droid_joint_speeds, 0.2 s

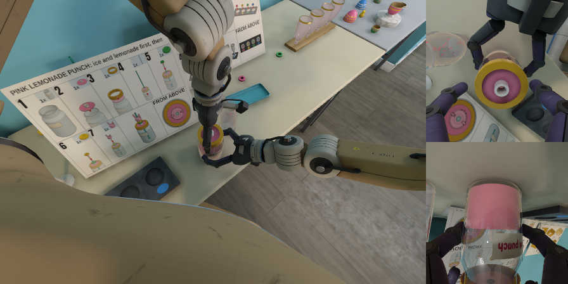R joints 68 10 -116 88 -2 0 -25, 320 126 58, 0 86 -50, -100 0 0, 71, tips 0 -50 146, 0 38 146. L joints 119 6 -129 114 -47 11 -151, 331 132 129, 0 0 -100, -96 -28 0, 89, tips 0 55 146, 0 -51 147. Torso joints 490. Base. Camera 83 24 580, 44 17 -88, 37 -93 0

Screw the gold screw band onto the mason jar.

[-0.01, 0.00, 0.00, -0.01, 0.01, 0.01, -0.01, 0.55, 0.000, 0.000, 0.000, 0.000, 0.000, 0.000, -0.08, 0.08, 0.06, 0.03, -0.10, -0.07, 1.87, 0.32, 0.000, 0.000, 0.000, 0.000, 0.000, 0.000, 0.004, 0.000, 0.000, 0.00]
